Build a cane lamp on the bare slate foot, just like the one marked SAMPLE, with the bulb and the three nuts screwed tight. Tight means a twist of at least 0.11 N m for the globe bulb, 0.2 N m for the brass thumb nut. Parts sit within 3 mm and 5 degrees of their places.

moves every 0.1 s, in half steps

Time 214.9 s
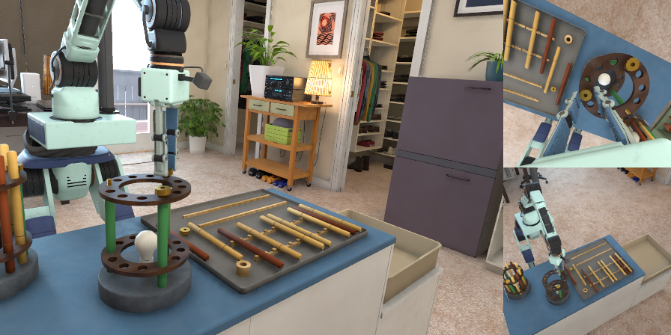C515 R460550425500600501492501400033e410444488

R500500498500390500500
R500500498500390500500
R498500498500390500500
R498500500500388500500e474500478
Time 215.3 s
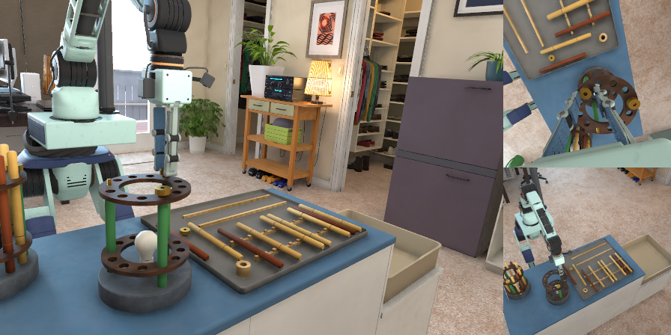C515 R460550425500600501570501429033e406444485

R500500500500390500500
R500500500500390500500
R500502500500390500500
R500502500500388500500
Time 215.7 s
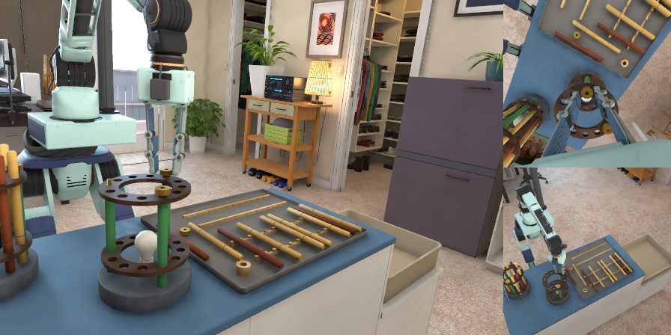C515 R460550425500600500600500504033e401444480

R500500500500390500500
R500500500502388500500
R500502500502390500500
R500502500500388500500e476508476
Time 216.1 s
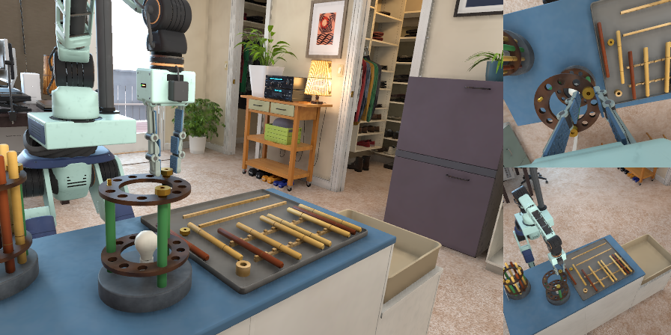C515 R460550425500600501563499578033e397446476

R498500500500388500500
R498500500500388500500
R498500498500392500500
R498500498500390500500
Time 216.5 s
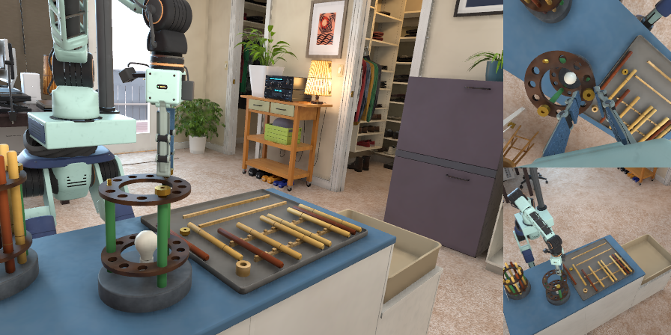C515 R460550425500600501484499599033e392448472

R498502498500388500500
R500502500500388500500e478518476
R502500502500388500500
R500500500500390500500
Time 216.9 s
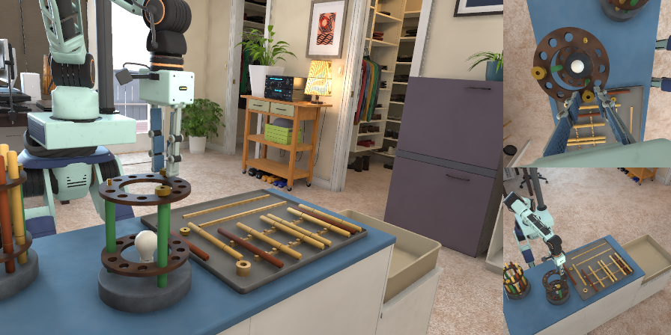C515 R460550425500600500415500553033e387451467

R500500500500388500500
R500502500500392500467
R500500500500426500500
R500500500500470500500
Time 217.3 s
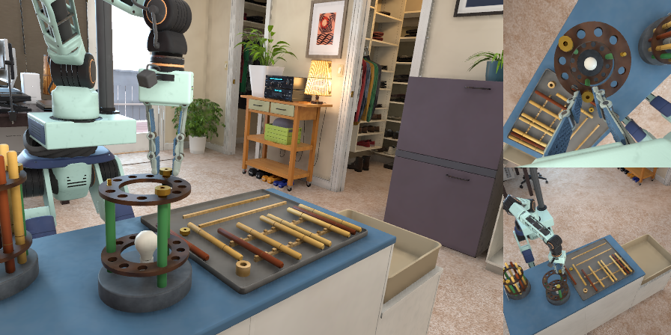C515 R460550425501600500400501491026e384454463

R496500500
R496500500500504500500
R496500500500540500500e502496504
R496500500500584500500
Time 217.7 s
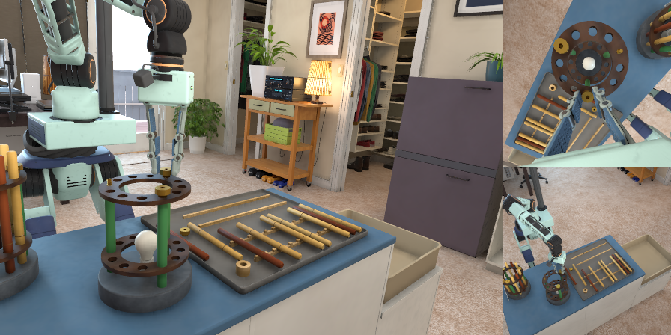C515 R460550425501600500401501511026e384454463

R498500500500608500500
R498500500500612500500
R500500500500612500500
R502500500500610500500
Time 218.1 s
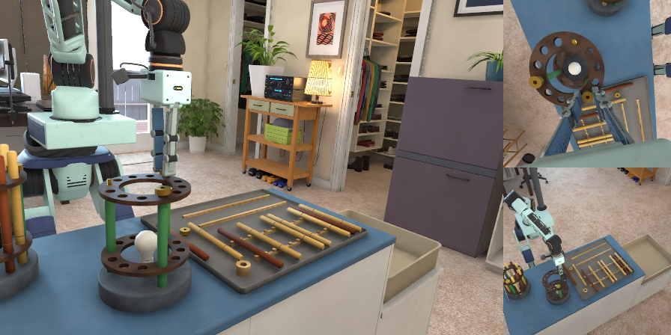C515 R459550426501600500434500575026e388450468

R504500498500612500500
R506500496500612500500e521492516
R506498496500612500500
R503498494498610500500
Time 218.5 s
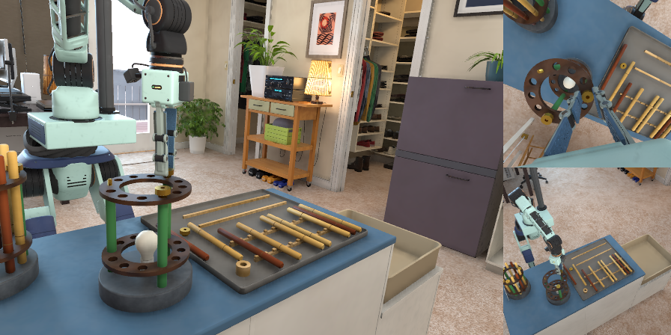C515 R459550426500600502522498597026e393447473

R503498492498586500500
R503498490498558500500
R503498490496542498500
R501500490496536498500
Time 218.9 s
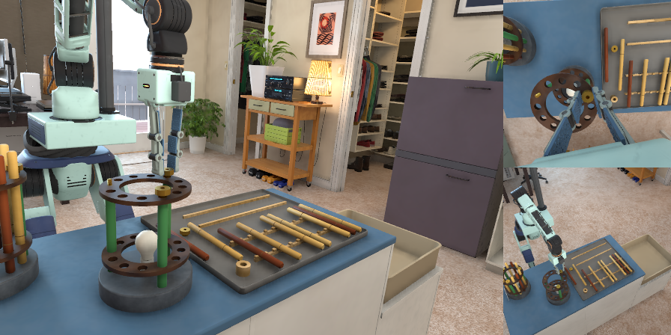C515 R460550427500600502562498579026e396446475

R501500490496536500500
R501500490498540500500
R501500488498562500500
R499500488496592500500
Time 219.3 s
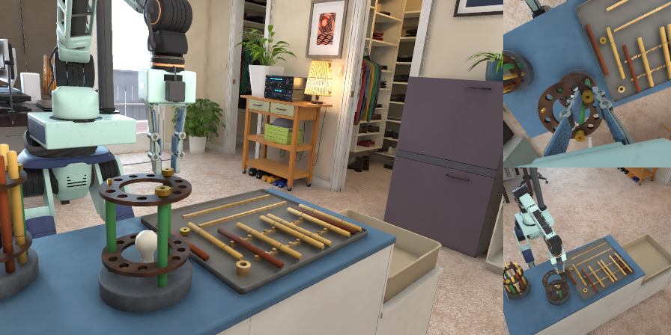C515 R460550427500600502583499555026e398446477

R499500490496608500500
R497500488496612500500e515494517
R495500488498612500500e515496515
R495500488498612500500e517496517
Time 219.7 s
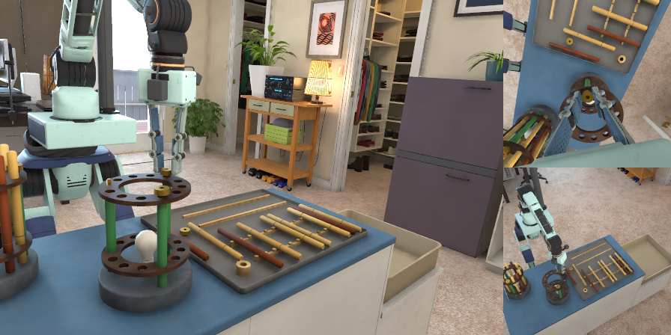C515 R460550427501600502594500466026e401444481

R495500488498612502500e520498518
R493500489498612504500e522498520
R493500489498612502500e522498520
R493500491498612502500e522500520
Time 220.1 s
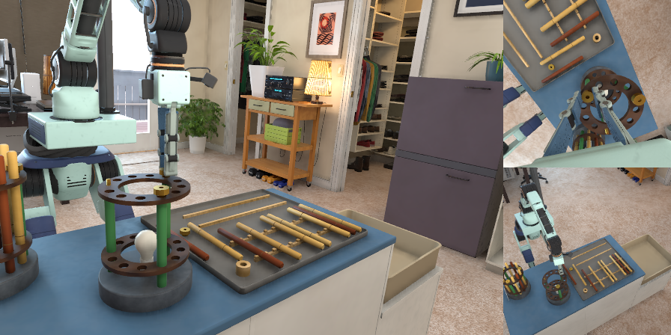C515 R461550426502600502537501407026e406444485

R491500493498612504500e522500520
R491500493498610504500e522500520
R492498495498612504500e522502520
R492498497500610502500
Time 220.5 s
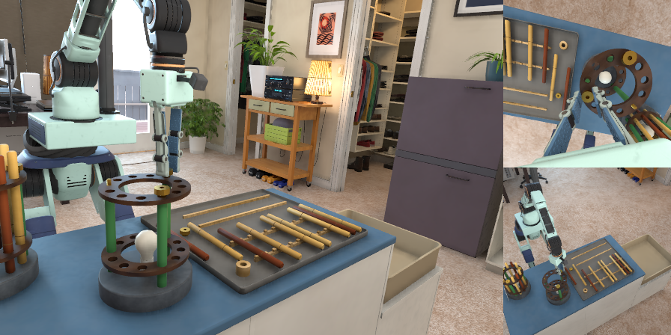C515 R461550426501600501464501407026e410444489

R492498497500574502500
R492498499500528502500
hold
R492496497500500502500
hold
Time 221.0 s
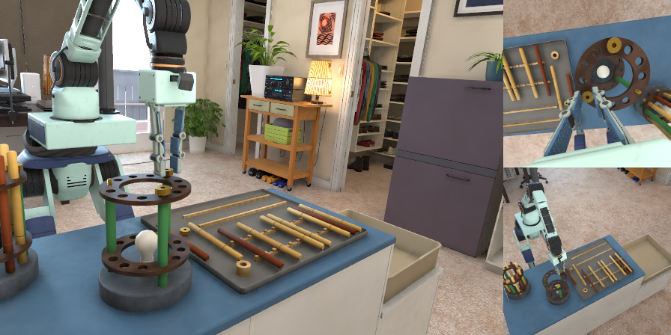C515 R461551426501600501435501424026e412445491

R498500500500500500500
hold
hold
hold
R500500500500500500500
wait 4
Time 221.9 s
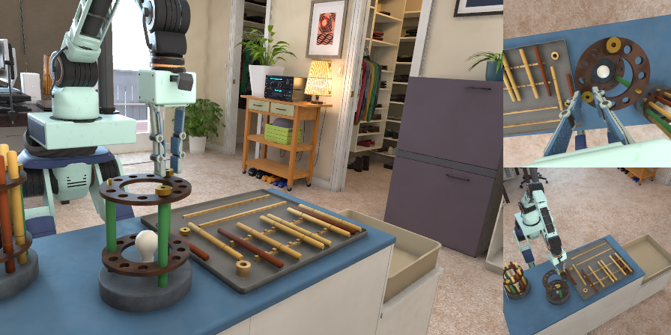C515 R461551426502600500435501424026e412445491

R498498500500498500510
R496498496500498502507
R494496497
hold
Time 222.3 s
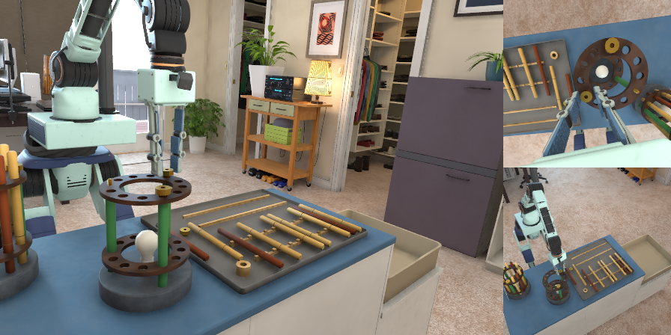C515 R460550425501600501435501424033e412445491

R498500500500478502500
R498500500500434502500
R498500498500402500500
R498500498500390498500
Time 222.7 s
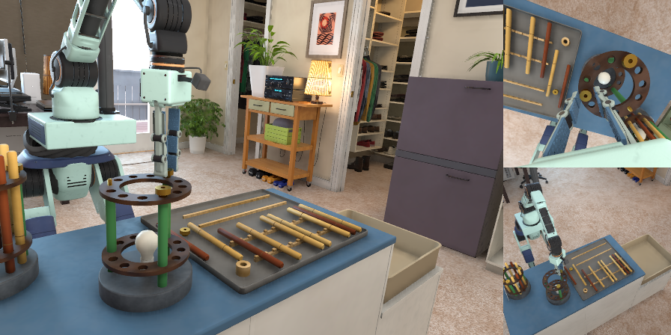C515 R460550425500600501474501404033e410445489

R498500498500388500500
R500500498498388500500
R500500498500390500500
R500500498500388500500
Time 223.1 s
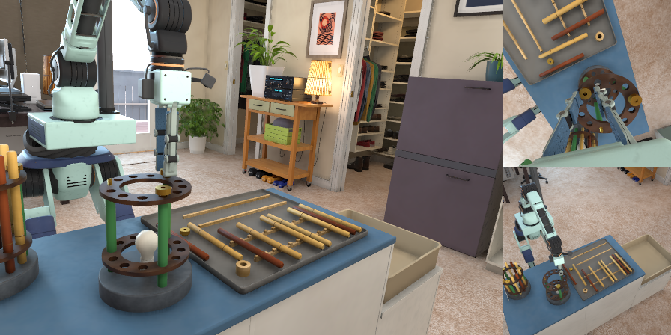C515 R460550425500600501563501422033e406444485

R500500500500390500500e474500478
R500500500500388500500
R500500500500388500500
R500502500500388500500
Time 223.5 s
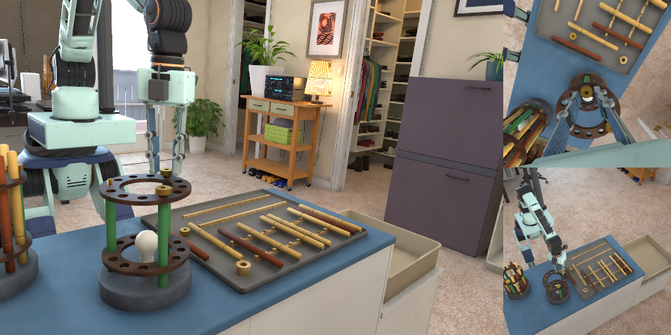C515 R460550425500600500600500496033e401445481

R500502502500390500500
R500500500500388500500
R500500500500388500500
R500500500500390500500
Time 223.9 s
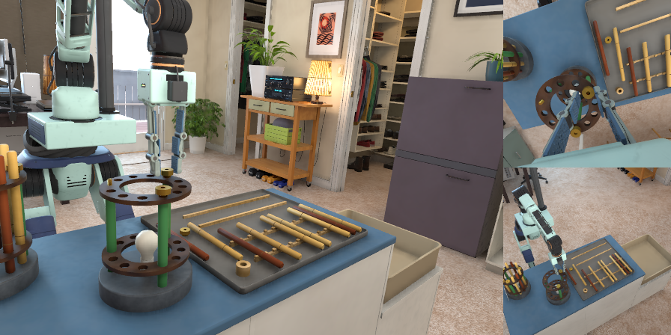C515 R460550425500600500576500565033e397446477

R498500500500390502500e478512476
R498500498500390502500
R498502498500390500500
R498502496500388500500
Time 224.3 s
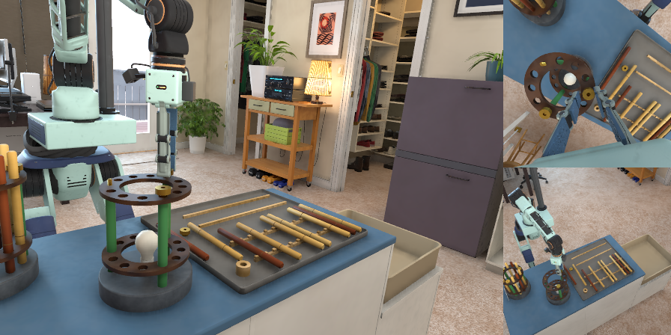C515 R460550426500600500492500600033e392448472

R496502496500388500500
R498502496500390500500
R498500498500390500500
R500500500500390500500e480520474
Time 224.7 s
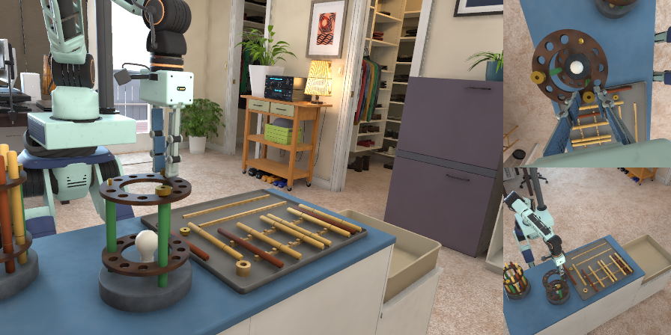C515 R460550425500600500427500568033e388451468

R500502500500388500500
R500502500500390500500
R500500500500410500467
R500500500500456500500
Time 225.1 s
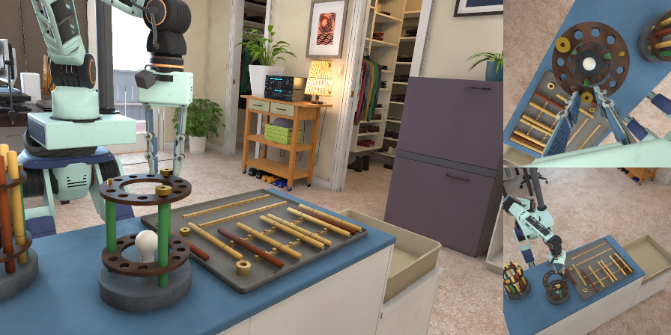C515 R460550425500600500400500496033e384455463

hold
hold
R496500500
hold
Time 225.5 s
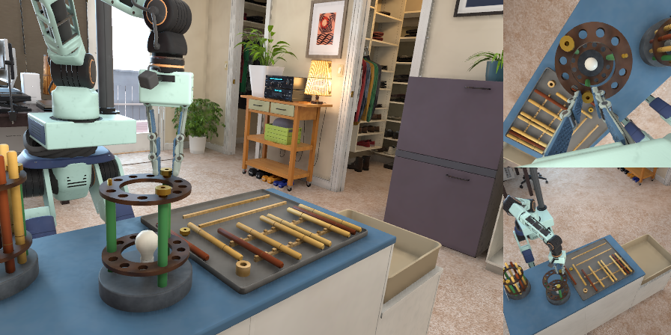C515 R460550425501600500400501491024e384455463

R496500500500522502500
R496500500500566502500
R496500500500600500500
R498500500500612500500e518484519
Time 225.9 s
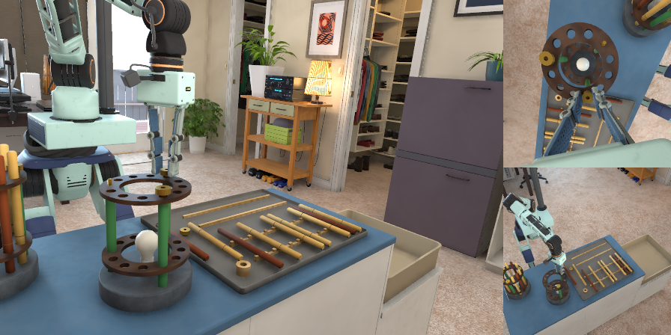C515 R460550425501600500410500543024e386452465

R502500500500610502500
R504500500500612500500
R506498497500612500500
R506498496498610500500
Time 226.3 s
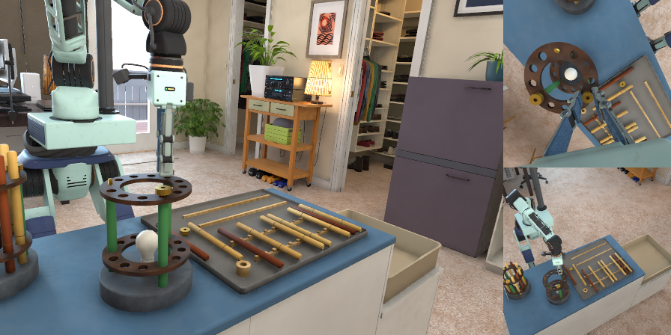C515 R459550426500600501473499596024e390449470

R505498494498596500500
R503498492498568500500
R503498490498546498500
R501500490496538498500
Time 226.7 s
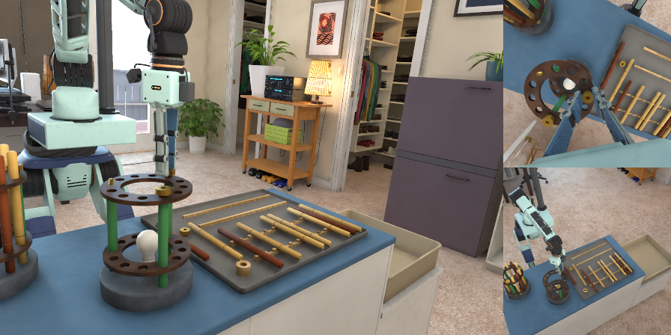C515 R460550426500600502521498598024e394448473

R501500490496536500500
R501500490496538500500e502498504
R501500488496552500500
R501500488496580498500
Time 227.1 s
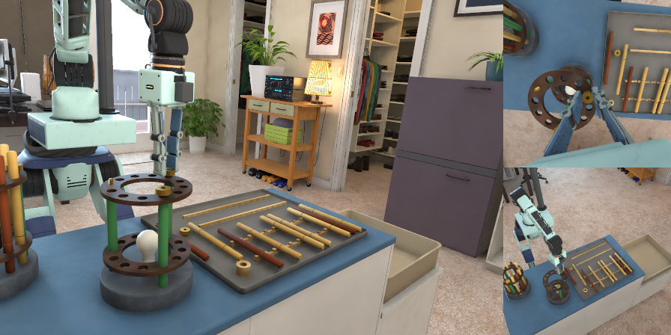C515 R460550427500600502555498583024e395447474

R501500488496590498500
R499500488496566500500
R499502488496546500500
R497502488498538500500
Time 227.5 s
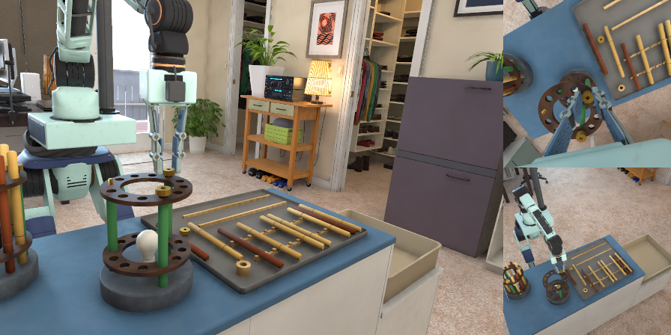C515 R460550427500600502587499549024e398446477

R497502486498538500500
R495502486496538500500
R495502486496552500500
R493502487498580502500
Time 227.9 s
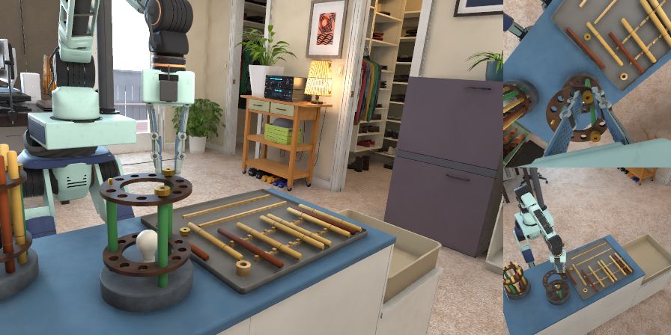C515 R461550427501600502598499522024e399445479

R493502487498602502500
R493502489496612502500
R493502487496614502500
R493502487498612502500e517500515
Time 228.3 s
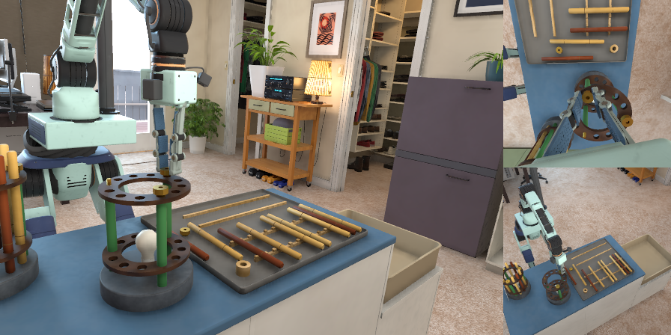C515 R461550427502600502577500436024e404444483

R491502487498612504500e517500513
R491502489498612504500
R491502491498614502500
R490502495498612502500
